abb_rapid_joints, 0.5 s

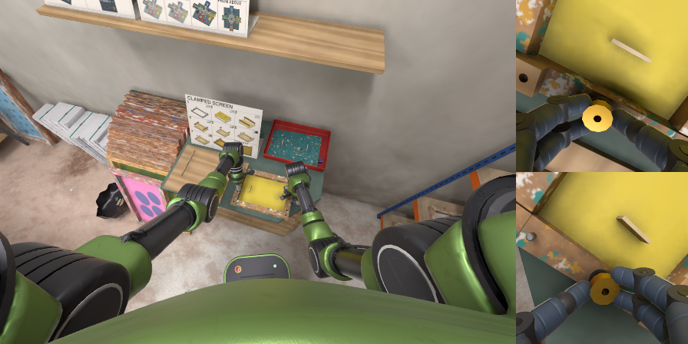R joints -5 2 81 -10 -109 -21, 441 -199 51, 18 8 -98, 89 41 20, 15, tips 0 -17 144, 12 16 146, -12 15 146. L joints -17 31 37 12 -103 18, 533 59 51, 6 0 -100, -100 -4 -6, 15, tips 0 15 144, 12 -18 146, -12 -16 146. Torso joints 839. Base. Head -5 62. Camera 99 -5 986, 47 -4 -88, -8 -100 0
T_ROB_R: MoveAbsJ [-4.8,1.6,80.9,-9.9,-109.0,-20.9], vmax, fine, tool0;
T_ROB_R: g_MoveTo 15.5;
T_ROB_R: Set_thumb [0.0,-16.9,144.2];
T_ROB_R: Set_index [11.5,16.3,145.9];
T_ROB_R: Set_middle [-11.5,15.0,146.1];
T_ROB_L: MoveAbsJ [-17.3,31.5,36.7,12.0,-102.7,18.4], vmax, fine, tool0;
T_ROB_L: g_MoveTo 15.0;
T_ROB_L: Set_thumb [0.0,15.3,144.1];
T_ROB_L: Set_index [11.5,-17.7,145.8];
T_ROB_L: Set_middle [-11.5,-15.8,145.7];
Set_torso [839.5];
Set_base [0.0,0.0,0.0];
Set_head [-4.6,61.8];

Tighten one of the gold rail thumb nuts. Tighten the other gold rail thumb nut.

T_ROB_R: MoveAbsJ [-1.1,0.8,81.8,19.3,-104.1,42.0], vmax, fine, tool0;
T_ROB_R: g_MoveTo 0.5;
T_ROB_R: Set_thumb [0.0,1.9,136.4];
T_ROB_R: Set_index [11.5,1.5,141.0];
T_ROB_R: Set_middle [-11.5,0.1,140.2];
T_ROB_L: MoveAbsJ [-24.2,28.2,42.5,-22.6,-99.9,-36.7], vmax, fine, tool0;
T_ROB_L: g_MoveTo 0.2;
T_ROB_L: Set_thumb [0.0,-3.1,135.5];
T_ROB_L: Set_index [11.5,-2.9,140.0];
T_ROB_L: Set_middle [-11.5,-0.2,139.9];
Set_base [0.1,-0.1,0.0];
